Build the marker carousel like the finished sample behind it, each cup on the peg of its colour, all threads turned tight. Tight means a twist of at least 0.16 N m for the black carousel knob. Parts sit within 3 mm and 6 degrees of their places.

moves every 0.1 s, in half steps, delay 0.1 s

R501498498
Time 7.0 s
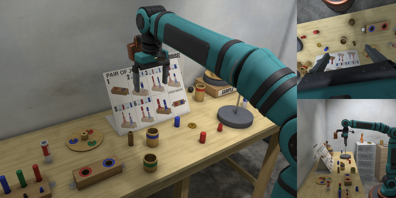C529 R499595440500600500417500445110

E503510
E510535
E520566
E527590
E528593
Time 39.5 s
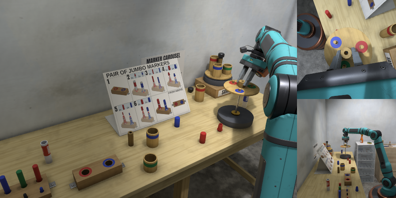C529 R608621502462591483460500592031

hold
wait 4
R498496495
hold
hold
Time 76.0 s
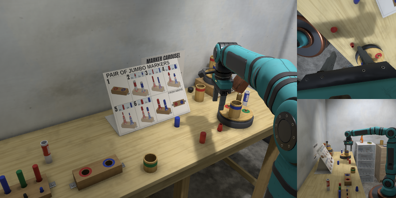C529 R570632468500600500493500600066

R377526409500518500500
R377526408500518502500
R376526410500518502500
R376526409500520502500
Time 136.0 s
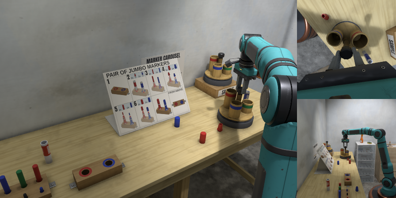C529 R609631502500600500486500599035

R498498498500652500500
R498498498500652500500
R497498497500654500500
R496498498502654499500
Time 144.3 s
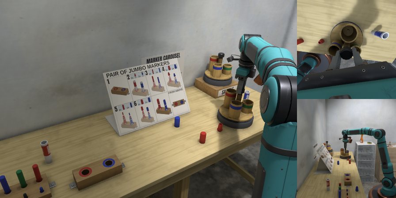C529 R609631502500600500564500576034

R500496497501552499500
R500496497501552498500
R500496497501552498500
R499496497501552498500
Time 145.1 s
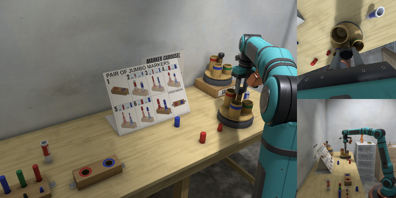C529 R609632502500600500595500531034

hold
hold
hold
hold
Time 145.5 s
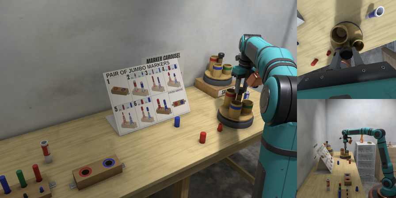C529 R609632502500600500594500534034

R499496497500496500540
R499496497500498500540
R499498497500498500540
R501498498500500500540
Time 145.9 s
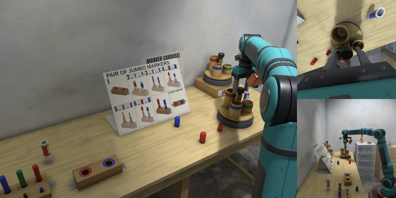C529 R609631502500600500594500535068

R501498496500500500524
hold
R500492496
R499482497
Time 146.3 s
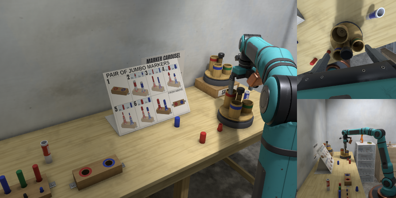C529 R609632502500600500594500535110

R499464497
R499440497
R499416497
R499396497
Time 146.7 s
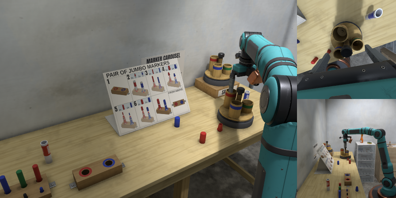C529 R609628502500600499594500535110

R499390497
R499398497
R501418498
R501442498
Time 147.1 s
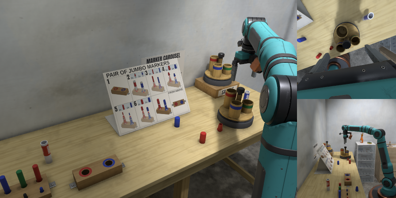C529 R609612502500600500594500535110

R501464496
R500478496
hold
R499492497
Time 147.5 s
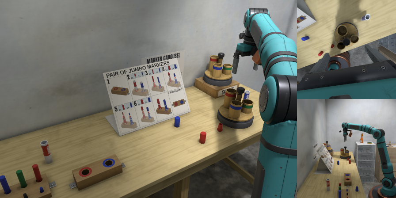C529 R609605502500600500594500535110

hold
hold
hold
hold
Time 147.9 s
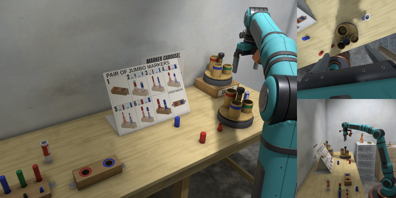C529 R609604502500600499594500535110

hold
hold
hold
hold
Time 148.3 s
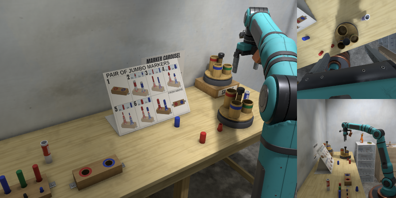C529 R609604502500600500594500535110

hold
hold
hold
hold
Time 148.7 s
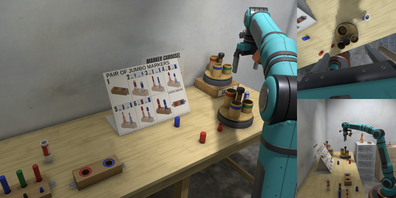C529 R609604502500600500594500535110

done
